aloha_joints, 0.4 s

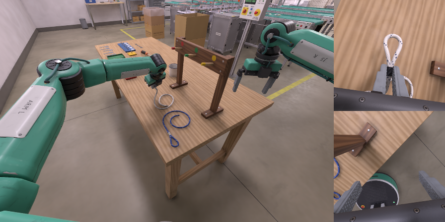R joints 100 44 -86 86 -84 102 -137, 652 -285 221, 0 0 -100, 0 -100 0, 110. L joints 96 18 -107 62 -107 70 94, 836 167 92, 45 22 -87, 66 -74 16, 11. Torso joints 539. Camera 139 8 536, 73 8 -68, 11 -99 0
[1.683, 0.312, -1.864, 1.087, -1.871, 1.225, 1.646, 0.10, 1.748, 0.769, -1.495, 1.494, -1.458, 1.776, -2.399, 1.00, 0.539]

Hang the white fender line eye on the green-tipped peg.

[1.741, 0.440, -1.873, 1.345, -2.032, 1.065, 1.633, 0.00, 1.748, 0.768, -1.495, 1.494, -1.459, 1.776, -2.399, 1.00, 0.539]
